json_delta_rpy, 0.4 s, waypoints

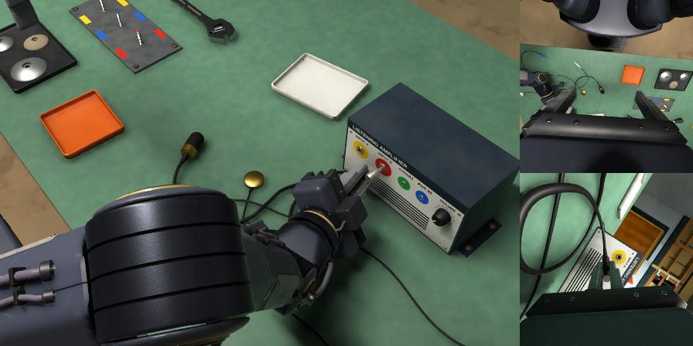R 603 -276 62, 93 29 -23, 1 61 80, 11. L 308 -9 374, 0 0 -100, 0 100 0, 110. Camera 208 -580 690, 36 51 -78, 77 -63 -5

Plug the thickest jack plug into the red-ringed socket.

{"right": {"position": {"x": 13.4, "y": -4.9, "z": 4.6}, "rotation": {"roll": -0.9, "pitch": -1.3, "yaw": -0.7}, "grip": 0.00}, "left": {"position": {"x": 0.7, "y": -0.7, "z": -0.2}}}
